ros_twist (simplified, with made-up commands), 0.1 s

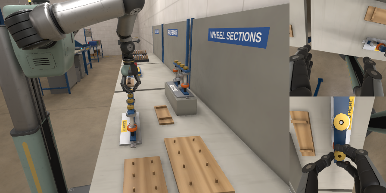R 411 56 173, 0 0 -100, -100 -1 0, 22, tips 0 -16 143, 23 1 141, 0 24 147, -23 2 141. L 425 332 301, 0 0 -100, 0 -100 0, 126, tips 0 76 145, 23 -74 147, 0 -74 147, -23 -74 147. Base. Camera 332 -915 488, 15 93 -35, 98 -17 -5

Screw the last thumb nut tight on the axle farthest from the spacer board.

right_twist: {linear: {x: 0.000, y: 0.000, z: 0.000}, angular: {x: -0.03, y: 0.01, z: -2.23}}
right_gripper: {position: 0.007}
right_thumb: {thumb_x: 0.000, thumb_y: 0.000, thumb_z: 0.000}
right_index: {index_x: 0.000, index_y: 0.000, index_z: 0.000}
right_middle: {middle_x: 0.000, middle_y: 0.000, middle_z: 0.000}
right_ring: {ring_x: 0.000, ring_y: 0.000, ring_z: 0.000}
left_twist: {linear: {x: -0.001, y: -0.004, z: 0.002}, angular: {x: 0.00, y: 0.00, z: 0.00}}
left_gripper: {position: 0.126}
left_thumb: {thumb_x: 0.000, thumb_y: 0.000, thumb_z: 0.000}
left_index: {index_x: 0.000, index_y: 0.000, index_z: 0.000}
left_middle: {middle_x: 0.000, middle_y: 0.000, middle_z: 0.000}
left_ring: {ring_x: 0.000, ring_y: 0.000, ring_z: 0.000}
cmd_vel: {linear: {x: 0.000, y: 0.000}, angular: {z: 0.00}}
